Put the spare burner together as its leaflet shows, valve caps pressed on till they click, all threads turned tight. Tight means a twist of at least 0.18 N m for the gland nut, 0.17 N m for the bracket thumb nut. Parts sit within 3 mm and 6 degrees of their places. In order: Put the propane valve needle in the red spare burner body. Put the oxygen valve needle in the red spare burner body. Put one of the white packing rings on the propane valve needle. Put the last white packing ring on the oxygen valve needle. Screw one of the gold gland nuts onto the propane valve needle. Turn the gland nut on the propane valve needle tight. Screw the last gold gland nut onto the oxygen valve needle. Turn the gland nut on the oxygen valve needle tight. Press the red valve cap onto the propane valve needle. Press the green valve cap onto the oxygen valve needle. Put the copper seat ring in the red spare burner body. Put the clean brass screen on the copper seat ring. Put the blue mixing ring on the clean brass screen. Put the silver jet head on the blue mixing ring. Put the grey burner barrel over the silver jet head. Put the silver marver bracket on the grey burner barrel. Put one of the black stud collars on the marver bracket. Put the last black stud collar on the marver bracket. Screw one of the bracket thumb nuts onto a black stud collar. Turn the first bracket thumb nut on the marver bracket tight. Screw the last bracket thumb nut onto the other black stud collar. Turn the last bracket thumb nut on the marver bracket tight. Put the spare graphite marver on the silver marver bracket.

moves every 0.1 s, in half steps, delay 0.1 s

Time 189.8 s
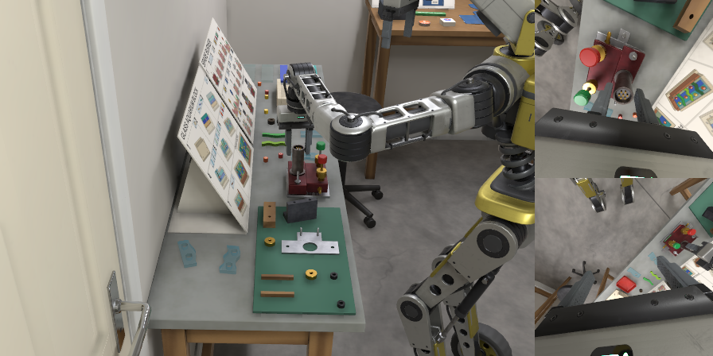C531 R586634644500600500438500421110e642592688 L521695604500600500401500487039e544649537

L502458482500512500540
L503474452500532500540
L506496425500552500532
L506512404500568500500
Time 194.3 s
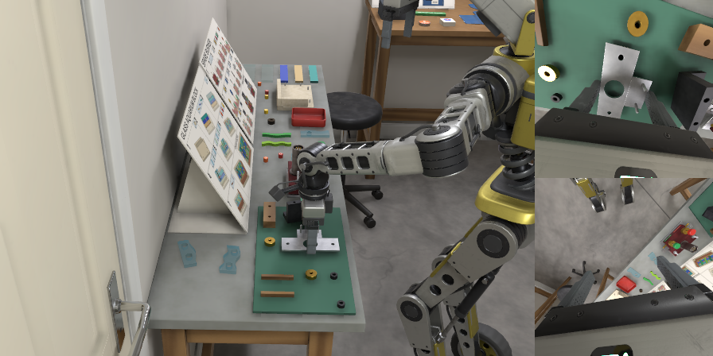C531 R586634644500600500438500421110e642592688 L527714536500600500496500600078e583635496

L496410529500450500500e500502500
L493422554499446498500
L488446582499442498500
L487466599500440500500
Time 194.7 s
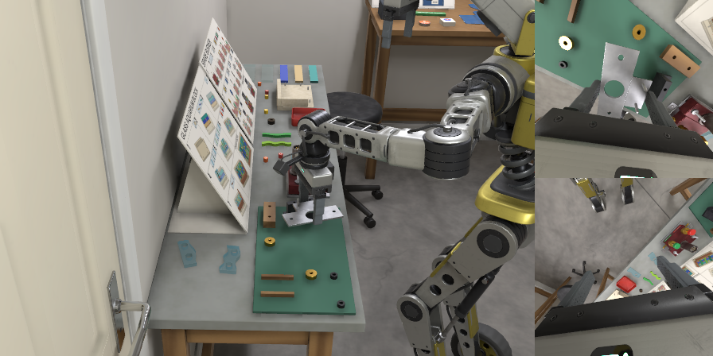C531 R586634644500600500438500421110e642592688 L525697544500600500460500591078e578637498

L486478608500438500500
L485482611500438500500
L485482611500438500500
L486482608500438500500
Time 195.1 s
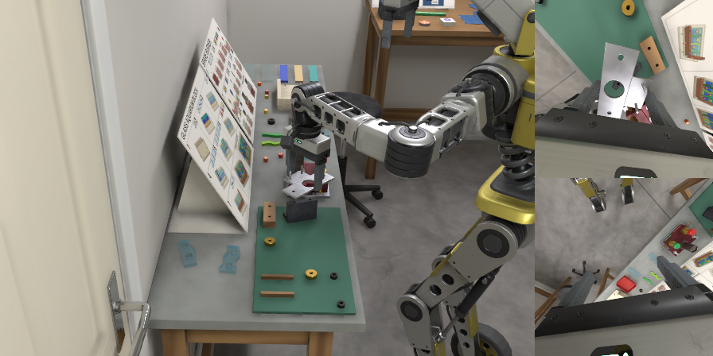C531 R586634644500600500438500421110e642592688 L522691570500600500420500560078e561642510

L486484608500438500500
L486484608500440500500
L486484604500442500500
L487486595501448502500e458500580
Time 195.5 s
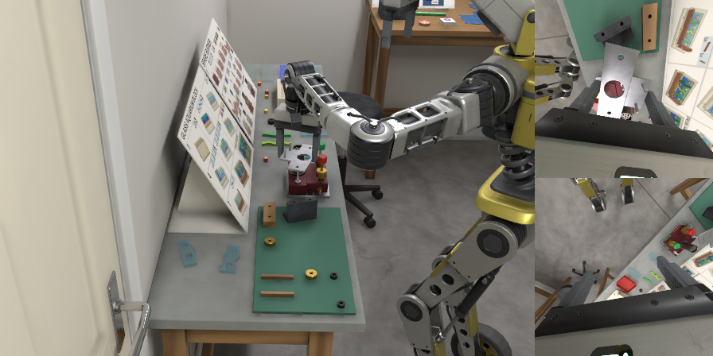C531 R586634644500600500438500421110e642592688 L519688593501600499402501519078e548646529

L491494572501464502500e472498562
L493502550501480502500
L497510525502490499500
L499512509
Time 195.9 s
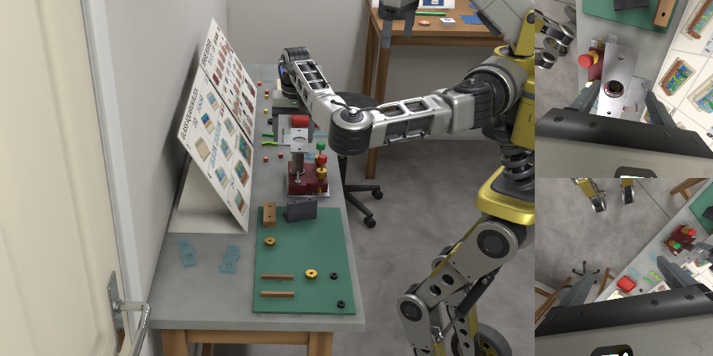C531 R586634644500600500438500421110e642592688 L517688604500600500400500501078e543647539

hold
hold
hold
hold
hold
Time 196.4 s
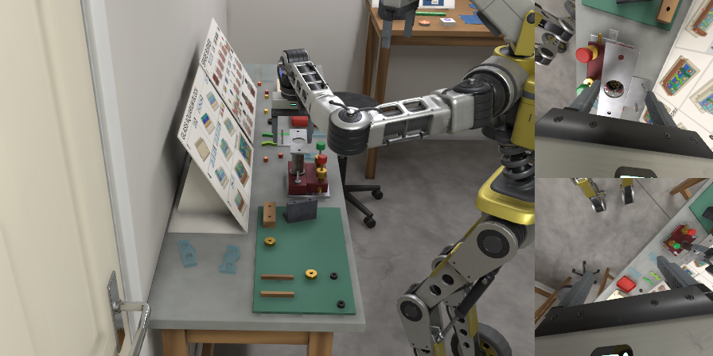C531 R586634644500600500438500421110e642592688 L517689605500600500400500500078e543647539

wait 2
L500512500
L500524500
L500526500
L500518500
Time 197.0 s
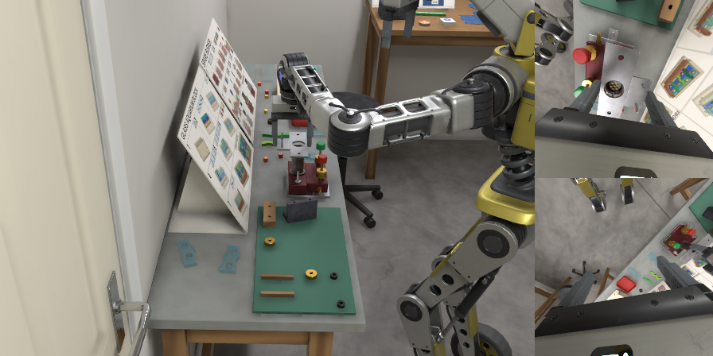C531 R586634644500600500438500421110e642592688 L517693605500600500400500500078e544648538

L500510500
hold
hold
hold
L500512500
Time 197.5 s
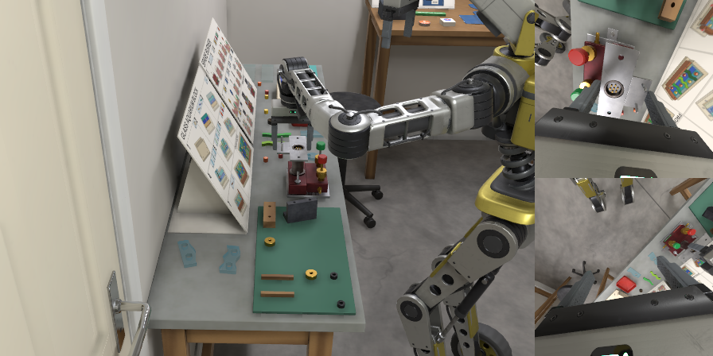C531 R586634644500600500438500421110e642592688 L517694605500600500400500500078e544649538

L500526500
L500538500
L500542500
L500534500
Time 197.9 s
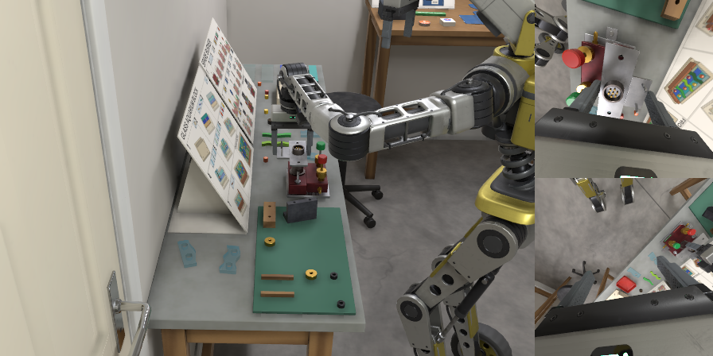C531 R586634644500600500438500421110e642592688 L517700605500600500400500500078e544651538

L500520500
L500508500
hold
hold
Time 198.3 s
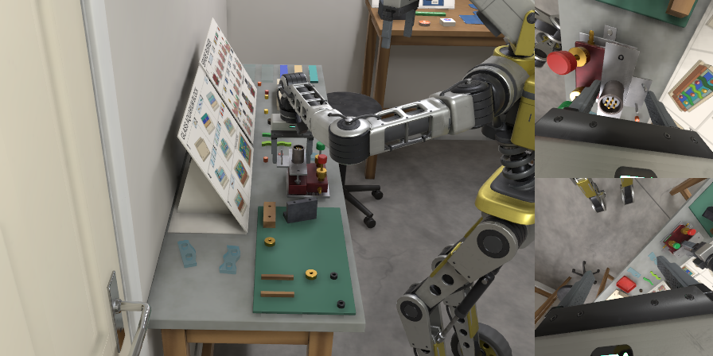C531 R586634644500600500438500421110e642592688 L517704605500600500400500500078e544652538

L500514500
L500528500
L500532500
L500528500500502500510
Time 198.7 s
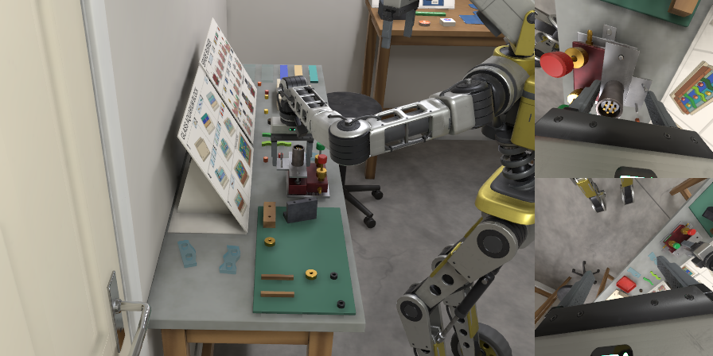C531 R586634644500600500438500421110e642592688 L517708605500600500400500500078e545654538

L500516500500502500508
hold
hold
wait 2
L500484500
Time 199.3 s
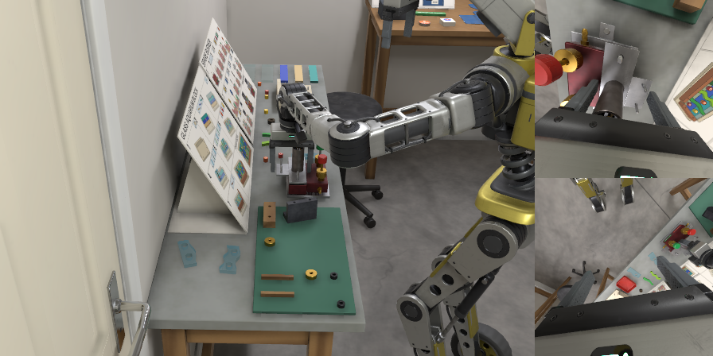C531 R586634644500600500438500421110e642592688 L517711605500600500400500501086e545654538

L500466500
L500448500
L500438500
L500432500e496474501
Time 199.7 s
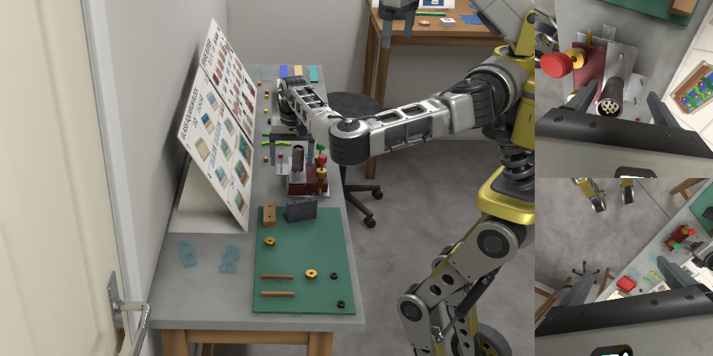C531 R586634644500600500438500421110e642592688 L517703605500600500400500501086e544651538

L501430497500500500460e496472501
L502434484500500500460
L509446467500500500460
L514472437500500500476
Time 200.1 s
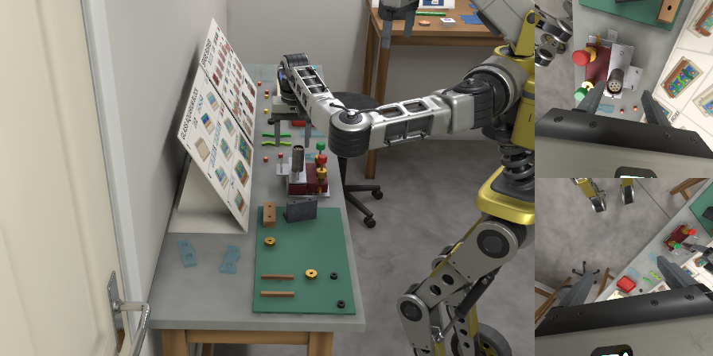C531 R586634644500600500438500421110e642592688 L517689602500600500400500501040e545646535

L519498409
L522518395
L522526395
L522528395
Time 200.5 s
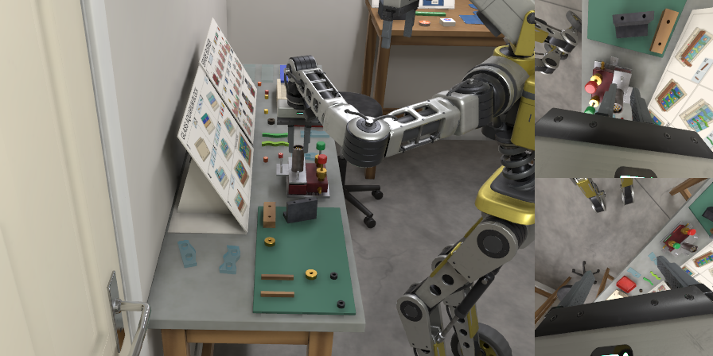C531 R586634644500600500438500421110e642592688 L522689583500600500400500501025e555644517

L523530393
L523530393
L521528393
L524528394
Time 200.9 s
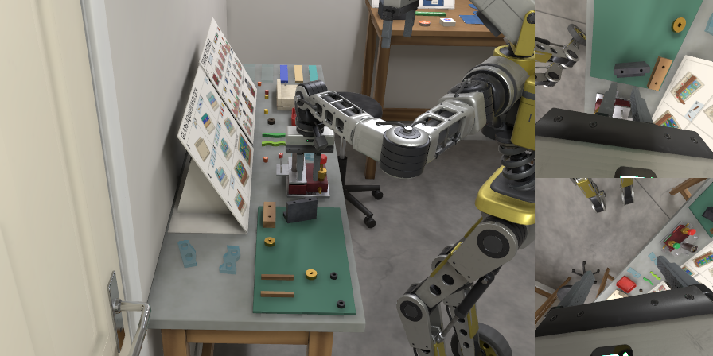C531 R586634644500600500438500421110e642592688 L527695560500600500400500501025e573638501

L524528394e582474456
L521528393e580480463
L521528393
L523530393
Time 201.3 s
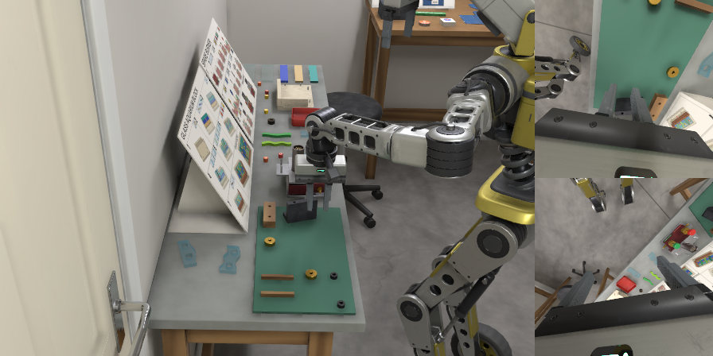C531 R586634644500600500438500421110e642592688 L532701537500600501400500501025e590633493

L522528395
L521526400498498501500
L520526407
L515526428
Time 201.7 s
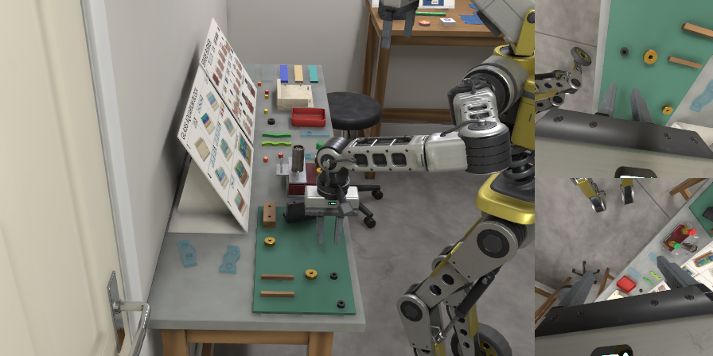C531 R586634644500600500438500421110e642592688 L536707515500600500400500501025e601629490

L510526453
L504520477
L501514491e499512498
Le497510499
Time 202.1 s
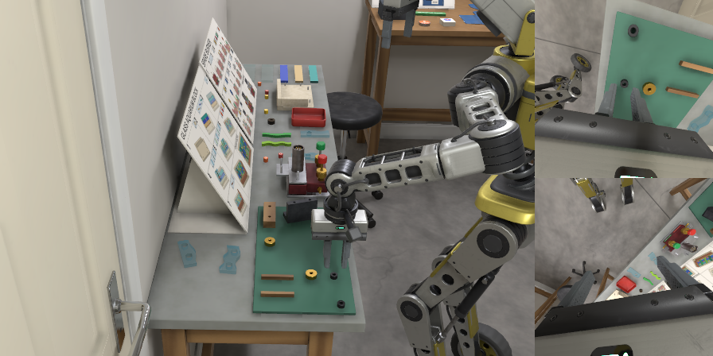C531 R586634644500600500438500421110e642592688 L538712506500600500400500501025e603630490

L500502500
hold
hold
hold
L501514502
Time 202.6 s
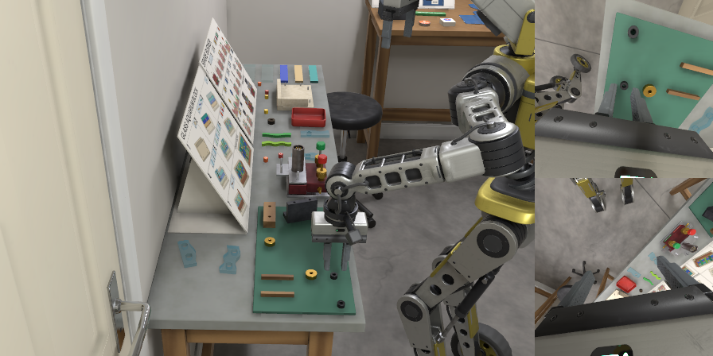C531 R586634644500600500438500421110e642592688 L538713506500600500400500501025e603630490

L499528503
L499532503
L500528500
L500516500
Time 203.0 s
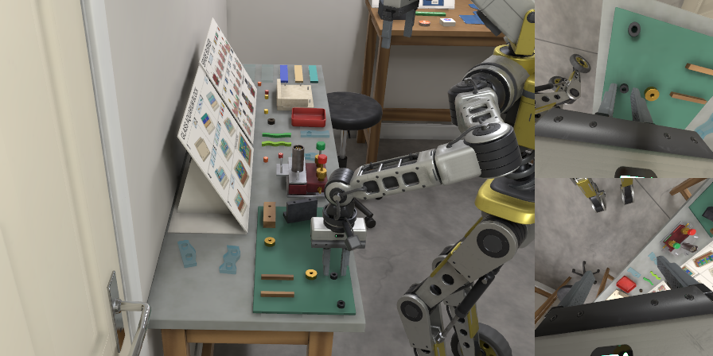C531 R586634644500600500438500421110e642592688 L538718507500600500400500501025e601631490

hold
hold
L500500500500500500474
hold
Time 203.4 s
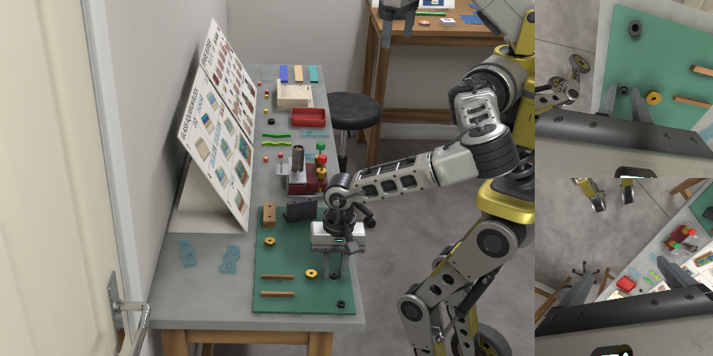C531 R586634644500600500438500421110e642592688 L538719507500600500400500501022e600631490

hold
hold
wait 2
L501486502
L499474509
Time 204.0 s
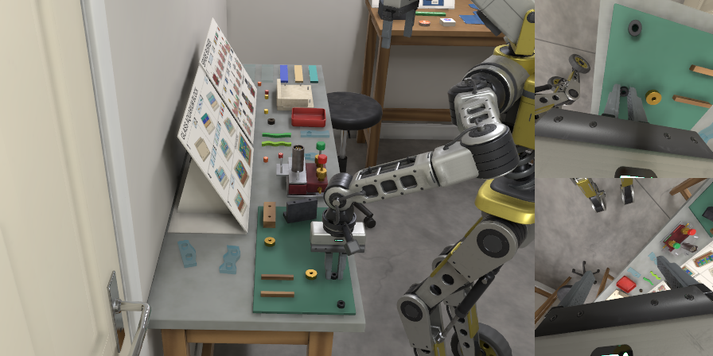C531 R586634644500600500438500421110e642592688 L538718507500600500400500501014e601631490

L493466533
L488466558
L484470581
L481474595
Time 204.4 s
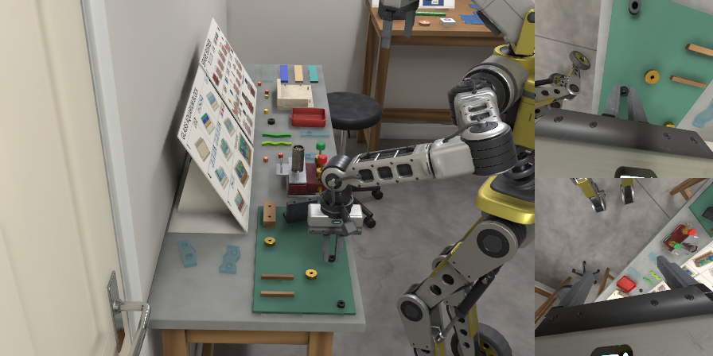C531 R586634644500600500438500421110e641592688 L535711520500600500400500501014e598630491

L481474602e450522510
L481474602e444524515
L479474600
L481476602
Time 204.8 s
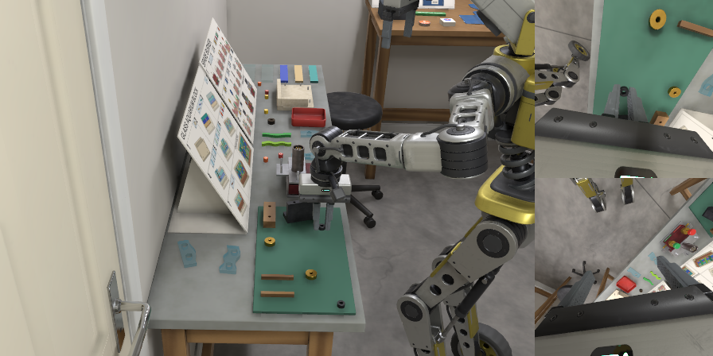C531 R586634644500600500438500421110e642592688 L531705542500600499400500500014e585634494

L481476602
L480476600
L479476600
L479476602
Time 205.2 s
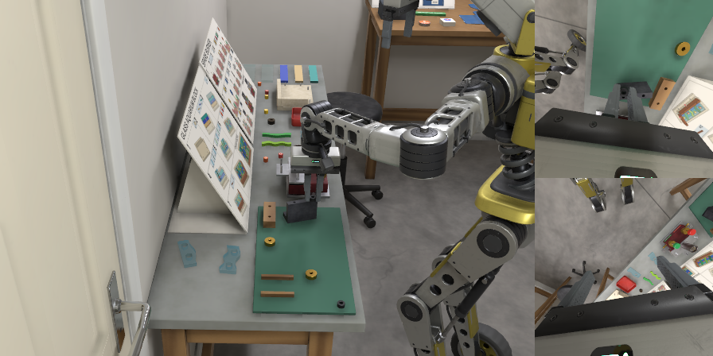C531 R586634644500600500438500421110e642592688 L527700561500600500400500500014e569640503

L481474602
L482476599
L482482593
L483490584
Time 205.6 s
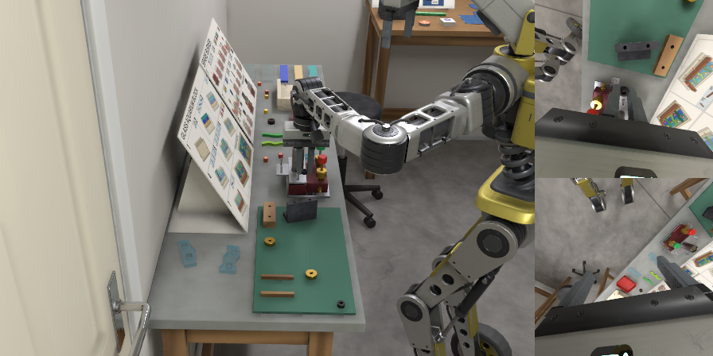C531 R586634644500600500438500421110e642592688 L523696582500600499400500500014e555645518

L487506561
L492520535
L497522514
L500514504
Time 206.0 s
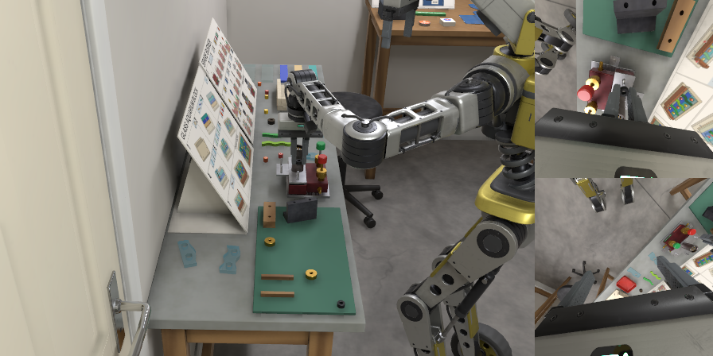C531 R586634644500600500438500421110e642592688 L521698591500600500400500500014e550647525

hold
L500502500
hold
hold
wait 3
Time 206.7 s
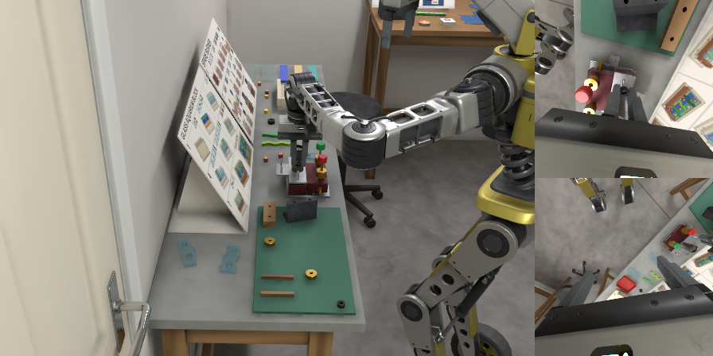C531 R586634644500600500438500421110e642592688 L521699592500600500400500500014e550648525

L500508500
L502514499
L502518499
L500518500
L500516500
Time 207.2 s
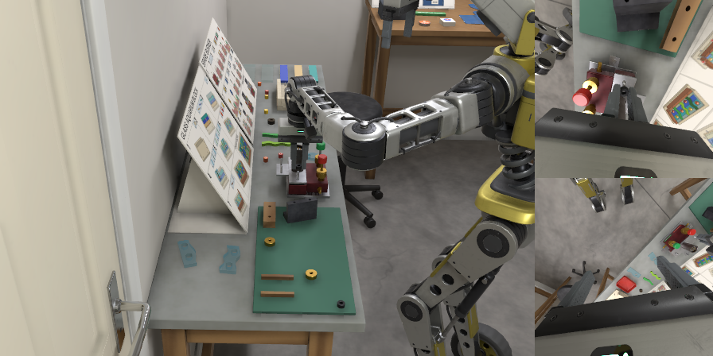C531 R586634644500600500438500421110e642592688 L521702591500600500400500500014e550649525

L500512500
L500508500
hold
hold
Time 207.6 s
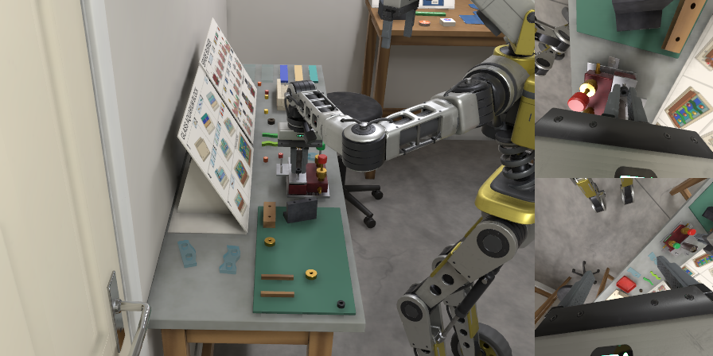C531 R586634644500600500438500421110e642592688 L521704592500600500400500500014e550649525

hold
L500512500
L500522500
L500526500
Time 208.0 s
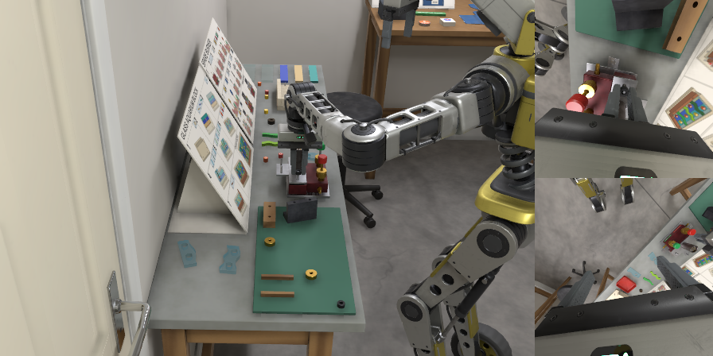C531 R586634644500600500438500421110e642592688 L521707592500600500400500500014e550650525

L500522500500500500510
L500514500500500500508
L500504500
hold
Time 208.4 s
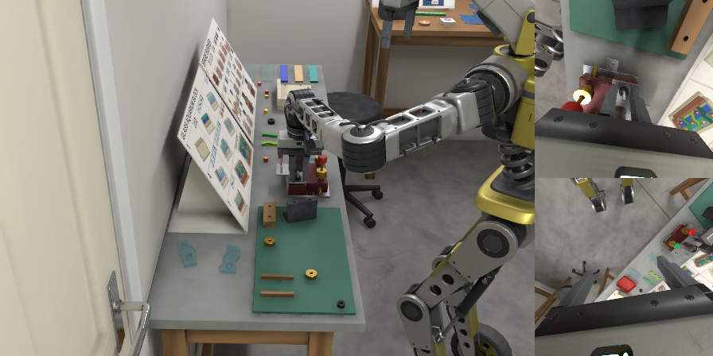C531 R586634644500600500438500421110e642592688 L521710592500600500400500501022e550650526

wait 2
L500484500
L500468500e499486498
L500452496e502482493
L503446486502500499503e506482487
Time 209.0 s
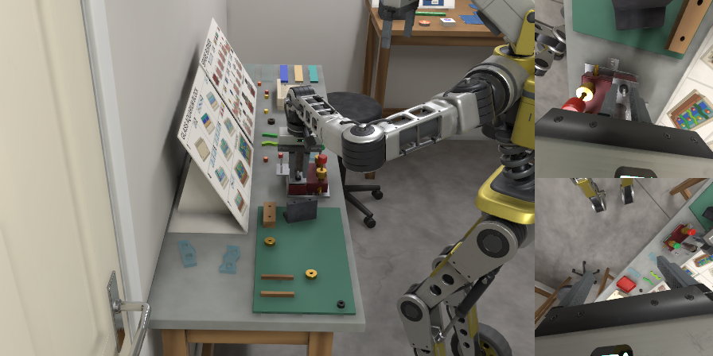C531 R586634644500600500438500421110e642592688 L521705592500600500400500500022e550648525

L508458459e519480467
L511480429
L514500409
L517512399
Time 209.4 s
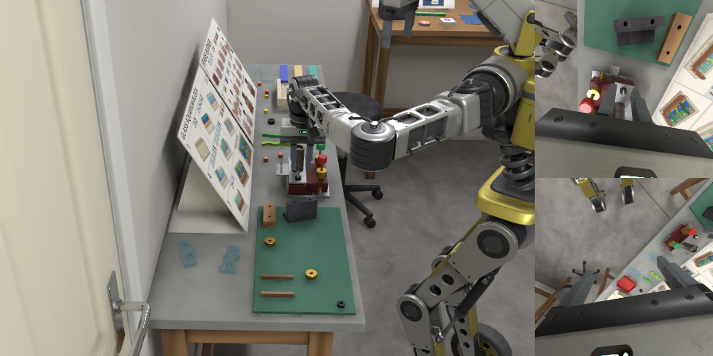C531 R586634644500600500438500421110e642592688 L524698578500600501400500500025e558644514

L519516394
L519518392
L519516392
L519516392
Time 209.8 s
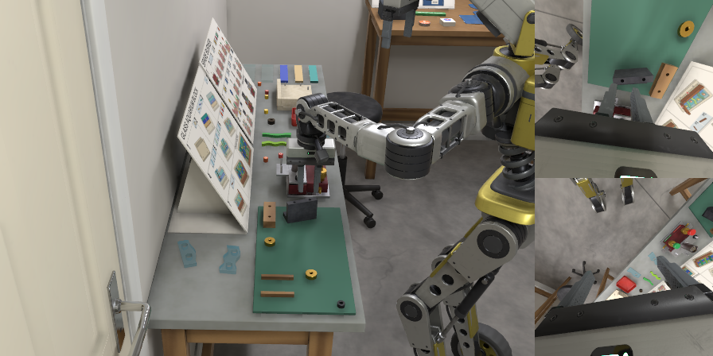C531 R586634644500600500438500421110e642592688 L527701558500600501400500501025e574638500

L519516392
L517518393
L517516393
L517516393
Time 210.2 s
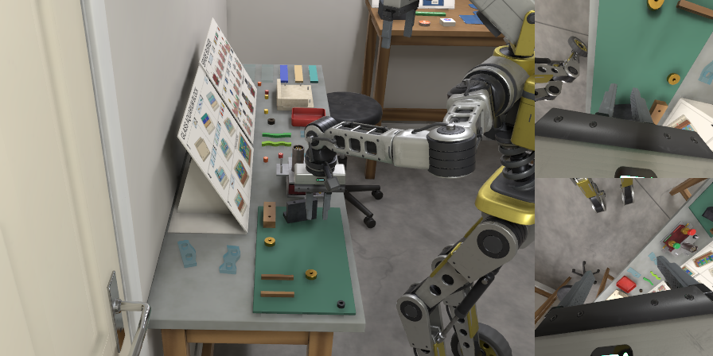C531 R586634644500600500438500421110e642592688 L531705535500600501400500501025e590632493

L519516392e556492485
L519516392
L517516393498500501500
L517518395
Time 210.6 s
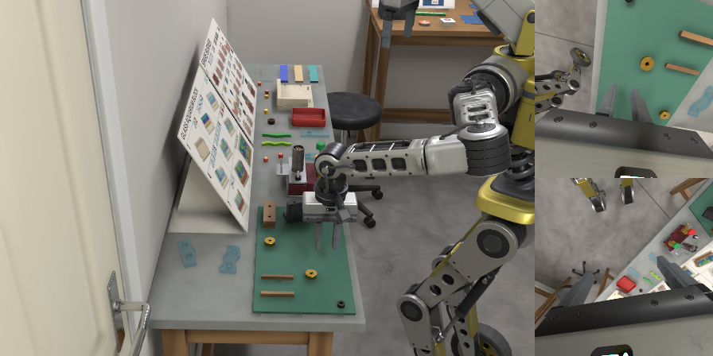C531 R586634644500600500438500421110e642592688 L535709508500600500400500501025e601630490

L517516399
L515514406
L513510427
L510508447
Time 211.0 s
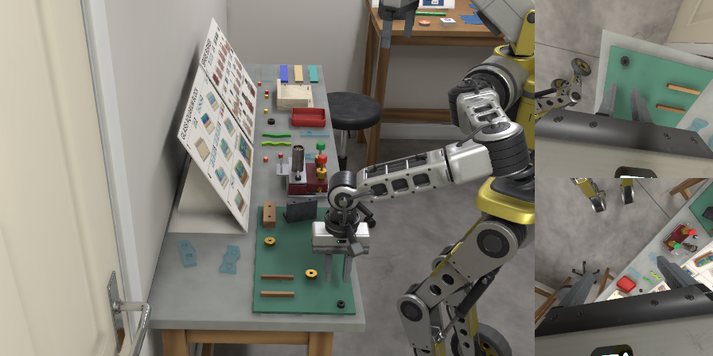C531 R586634644500600500438500421110e642592688 L539712491500600500400500501025e606630490

L507506467
L504502481
hold
L499500498
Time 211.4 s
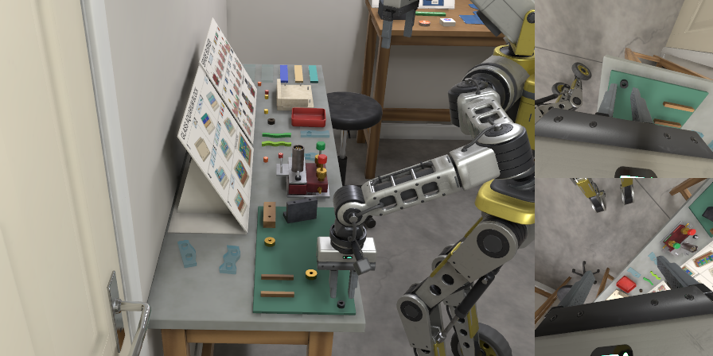C531 R586634644500600500438500421110e642592688 L540713484500600500400500501025e607631490

hold
hold
hold
L500514500
L500528500
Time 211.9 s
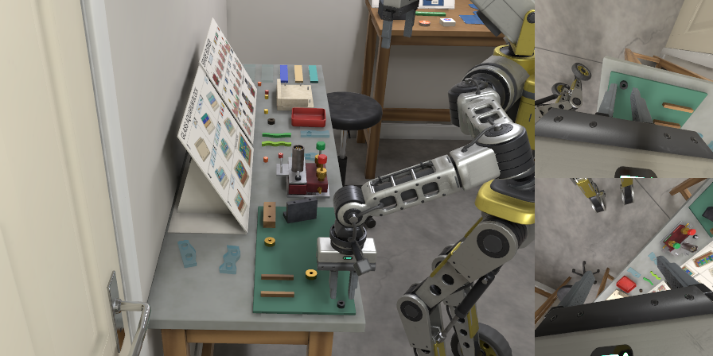C531 R586634644500600500438500421110e642592688 L540715484500600500400500501025e606631490

L498532501
L500526500
L500516500
hold
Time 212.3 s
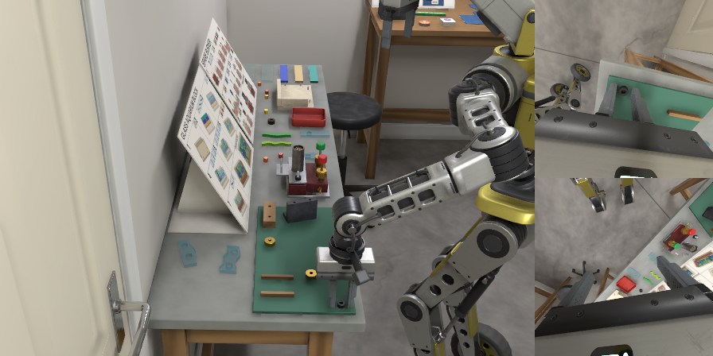C531 R586634644500600500438500421110e642592688 L540720484500600500400500501025e604633490

hold
L500498500500500500475
hold
hold
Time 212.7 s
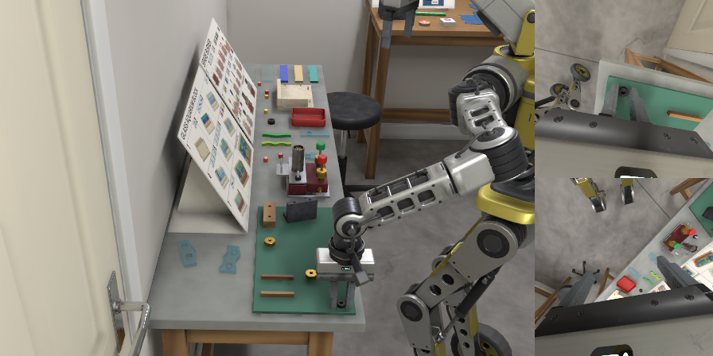C531 R586634644500600500438500421110e642592688 L540719484500600500400500501014e604633490

hold
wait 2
L501486502
L500472511
L495466538e506496500
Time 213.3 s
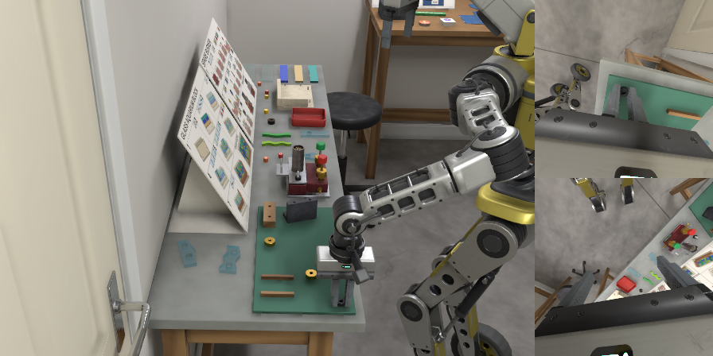C531 R586634644500600500438500421110e642592688 L540716485500600500400500501014e605631490

L490468568
L486470593
L486474604
L486476608
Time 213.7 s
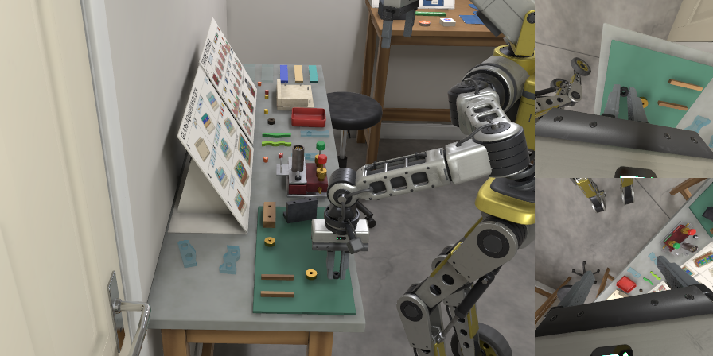C531 R586634644500600500438500421110e642592688 L537710503500600499400500501014e603630490

L486476608
L487476610
L487478610
L484478609e441522514
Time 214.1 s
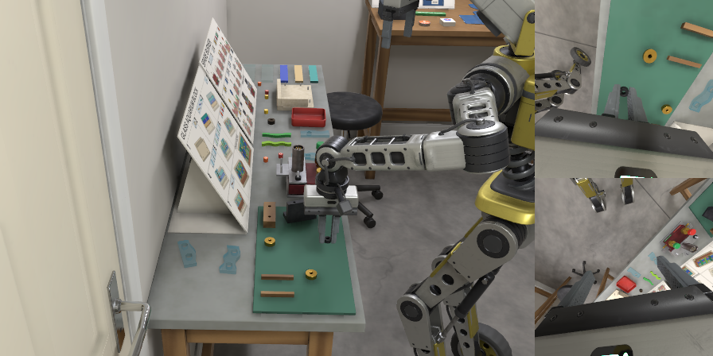C531 R586634644500600500438500421110e642592688 L534705527500600499400500501014e594630492

L484476609
L484474609
L486476608
L486478608
